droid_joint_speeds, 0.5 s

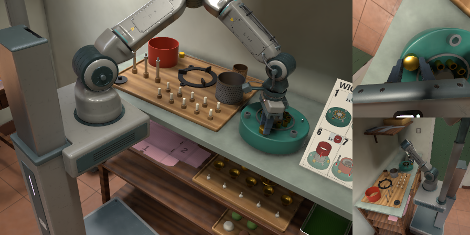R joints 14 53 -52 94 48 58 141, 429 -406 96, 0 2 -100, 69 73 1, 34. Torso joints 586. Base. Camera -450 -823 786, 59 55 -59, 71 -71 4

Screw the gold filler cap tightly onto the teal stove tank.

[0.03, -0.01, 0.03, -0.02, -0.03, -0.01, -0.12, 0.58, 0.000, 0.000, 0.000, 0.000]
